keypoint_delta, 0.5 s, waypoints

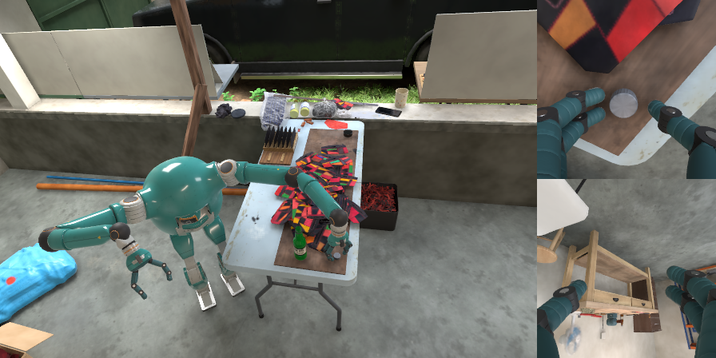R -531 1079 697, 47 71 -52, 74 0 67, 85, tips 0 -52 146, 12 50 147, -12 50 147. L 160 1285 930, 0 100 -1, 96 0 29, 45, tips 0 32 145, 12 -31 146, -12 -31 147. Base. Camera 1312, -7 66 75, 99 11 0

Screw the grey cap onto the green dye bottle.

R500500500497501497504500503t500500500i500501500m500500500 L499504500505501501496501499t500501500i500499500m500500500
